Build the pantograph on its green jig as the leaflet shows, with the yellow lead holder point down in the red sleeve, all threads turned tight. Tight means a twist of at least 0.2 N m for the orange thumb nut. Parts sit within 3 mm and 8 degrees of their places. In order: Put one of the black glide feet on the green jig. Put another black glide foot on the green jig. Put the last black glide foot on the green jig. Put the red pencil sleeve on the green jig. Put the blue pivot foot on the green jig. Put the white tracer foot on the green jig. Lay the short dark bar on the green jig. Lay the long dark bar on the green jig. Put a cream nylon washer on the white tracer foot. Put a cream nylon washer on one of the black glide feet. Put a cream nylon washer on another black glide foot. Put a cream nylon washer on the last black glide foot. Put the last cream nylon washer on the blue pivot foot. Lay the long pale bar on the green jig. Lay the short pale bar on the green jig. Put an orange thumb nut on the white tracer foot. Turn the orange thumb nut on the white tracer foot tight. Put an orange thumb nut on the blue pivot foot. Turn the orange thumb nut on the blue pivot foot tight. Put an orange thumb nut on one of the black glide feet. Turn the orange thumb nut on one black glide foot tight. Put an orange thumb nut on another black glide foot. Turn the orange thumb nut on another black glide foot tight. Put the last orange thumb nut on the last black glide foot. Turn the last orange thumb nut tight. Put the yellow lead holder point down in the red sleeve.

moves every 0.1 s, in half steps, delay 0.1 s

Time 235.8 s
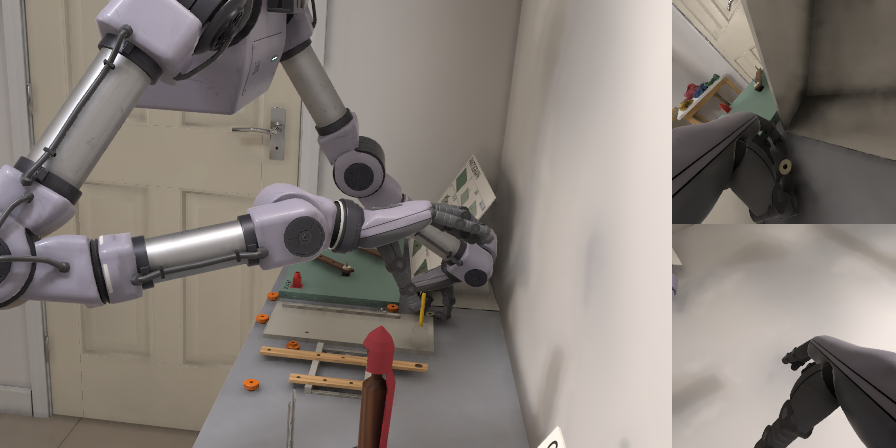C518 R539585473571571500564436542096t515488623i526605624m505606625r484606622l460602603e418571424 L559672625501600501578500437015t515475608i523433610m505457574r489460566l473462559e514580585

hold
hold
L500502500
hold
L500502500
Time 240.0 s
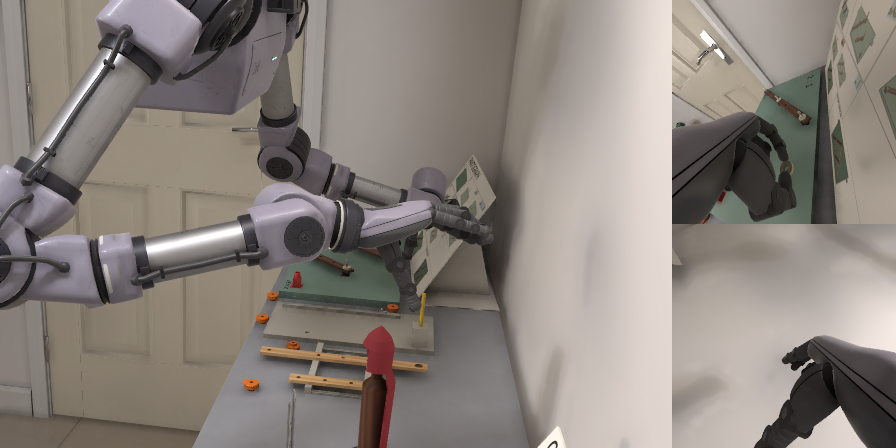C518 R539585473571571500564436542096t515488623i526605624m505606625r484606622l460602603e418571424 L543650654500600500550500413006t515470608i522442609m505455564r488458557l473461553e477583613

B482525500
B475535500
B470543500
B466548500
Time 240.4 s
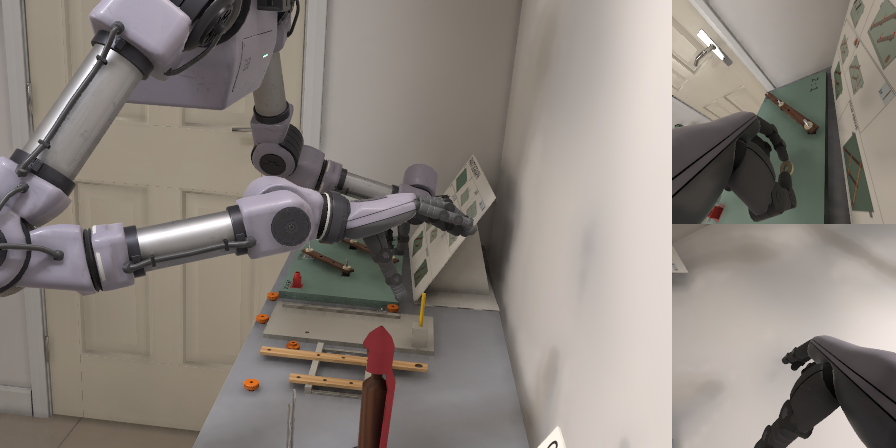C518 R533585482571571500564436542096t515488623i526605624m505606625r484606622l460602603e413571434 L537650664500600500550500413006t515470608i522442609m505455564r488458557l473461553e472583623

B463552500
B463553500
B464552500
B466549500
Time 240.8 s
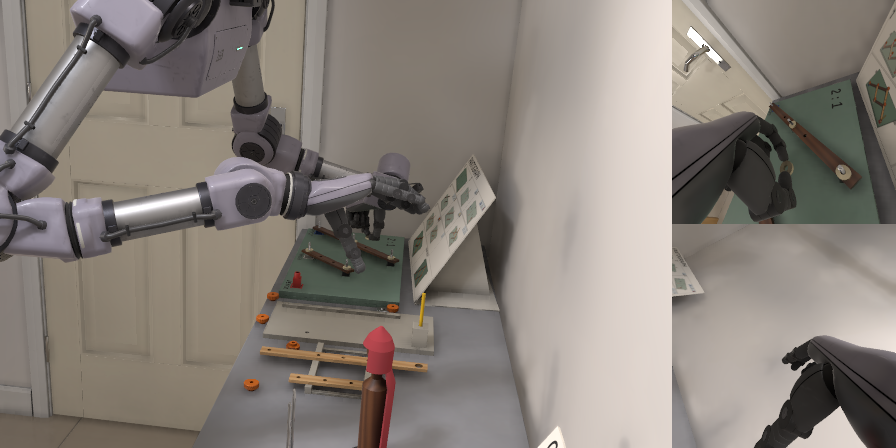C518 R520585506571571500564436542096t515488623i526605624m505606625r484606622l460602603e400571457 L524650687500600500550500413006t515470608i522442609m505455564r488458557l473461553e459583646

B469544500
B475535500
B482525500
B490514500
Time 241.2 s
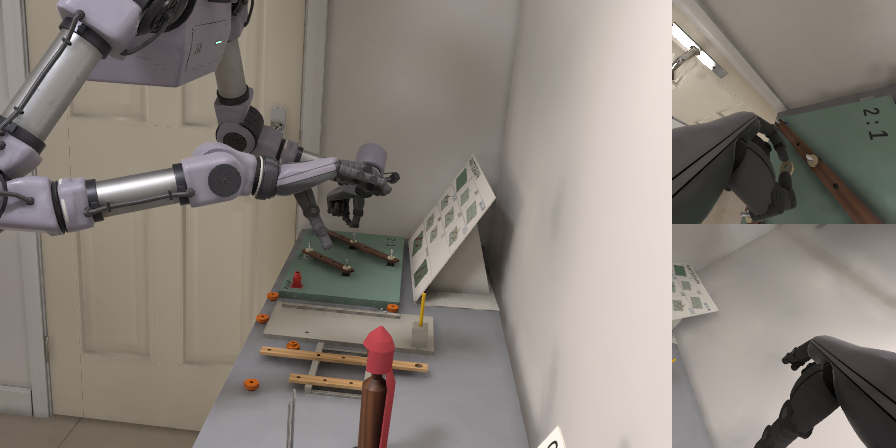C518 R509585526570571500564436541096t515488623i526605624m505606625r484606622l460602603e389571477 L513649708500600500550500413006t515470608i522442609m505455564r488458557l473461553e448583666

hold
hold
hold
hold
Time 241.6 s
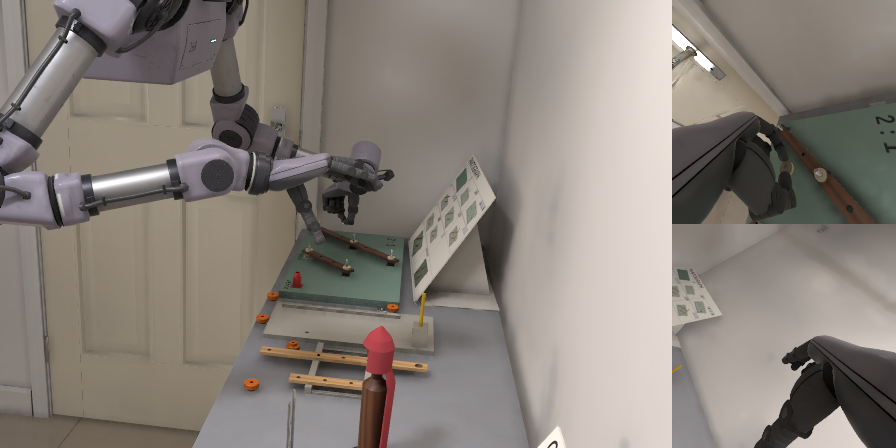C518 R507585529571571500564436542096t515488623i526605624m505606625r484606622l460602603e386571481 L511650711500600500550500413006t515470608i522442609m505455564r488458557l473461553e446583670

hold
hold
hold
L489490517500506500500
